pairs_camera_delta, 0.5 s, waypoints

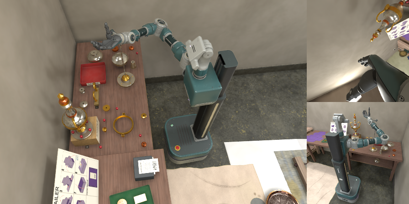R -278 -353 1188, -29 -26 -92, -55 83 -6, 96, tips 15 -12 123, 21 106 124, 4 106 125, -13 107 122, -28 104 102. Base. Camera 2165, 0 -52 -86

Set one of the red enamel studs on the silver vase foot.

position x=-32 y=-27 z=+19 rotation rx=-50.9 ry=+15.1 rz=-41.5 thumb thumb_x=+0 thumb_y=+0 thumb_z=+0 | base forward=+0 left=-1 turn_left=+0.0
